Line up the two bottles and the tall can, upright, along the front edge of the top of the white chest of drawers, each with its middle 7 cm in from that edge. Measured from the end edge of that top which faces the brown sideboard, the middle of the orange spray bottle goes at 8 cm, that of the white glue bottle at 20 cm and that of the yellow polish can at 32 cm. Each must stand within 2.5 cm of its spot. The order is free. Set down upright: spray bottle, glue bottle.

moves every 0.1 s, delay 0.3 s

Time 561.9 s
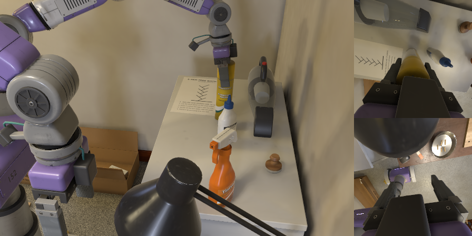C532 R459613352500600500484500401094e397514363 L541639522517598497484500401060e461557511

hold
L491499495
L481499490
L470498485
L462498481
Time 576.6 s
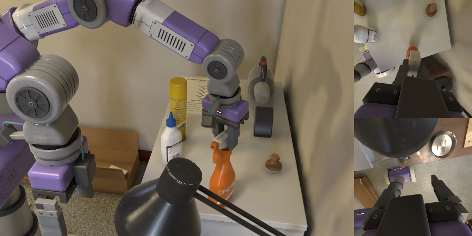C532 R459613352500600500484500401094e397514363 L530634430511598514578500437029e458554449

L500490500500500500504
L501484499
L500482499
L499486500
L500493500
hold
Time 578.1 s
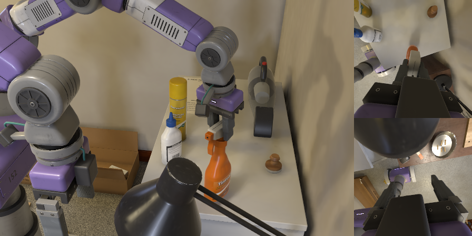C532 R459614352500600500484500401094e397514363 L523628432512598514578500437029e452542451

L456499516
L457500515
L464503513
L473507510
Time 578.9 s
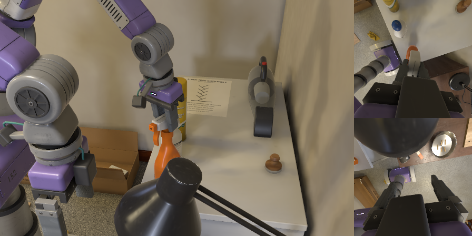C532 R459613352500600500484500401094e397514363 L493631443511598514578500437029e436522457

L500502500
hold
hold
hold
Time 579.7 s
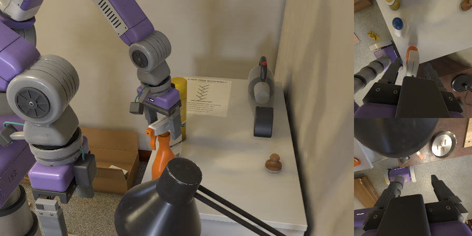C532 R459614352500600500484500401094e397514363 L492634443511598514578500437067e437523456

L500480500e494492511
L500469500
L500462501500500500528
L500461500
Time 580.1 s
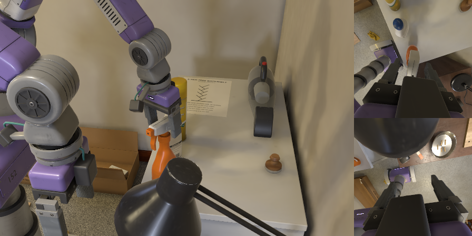C532 R459614352500600500484500401094e397514363 L492631443511598514578500437067e436523457

L500465500
L500474500
L501483500
L500491500
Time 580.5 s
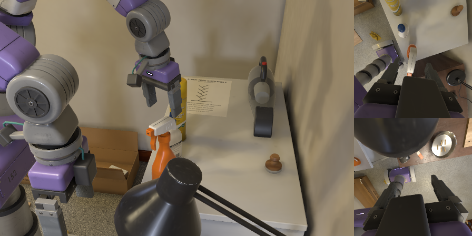C532 R459613352500600500484500401094e397514363 L492614443511598513578500437083e429516464

L500495500
hold
hold
hold
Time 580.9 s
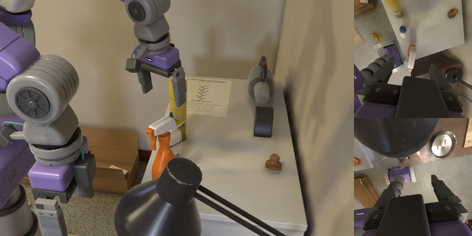C532 R459614352500600500484500401094e397514363 L492609443511598514578500437094e428515466

hold
hold
hold
hold
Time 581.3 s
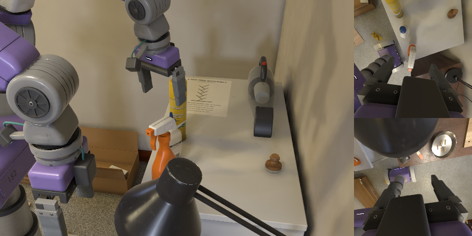C532 R459614352500600500484500401094e397514363 L492609443511598514578500437094e428515466

hold
hold
hold
hold
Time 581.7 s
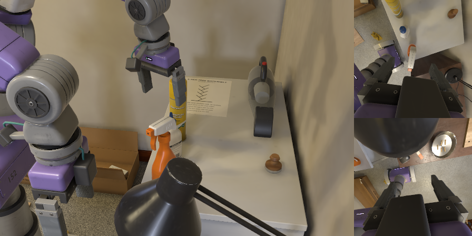C532 R459613352500600500484500401094e397514363 L492609443511598514578500437094e428515466

done
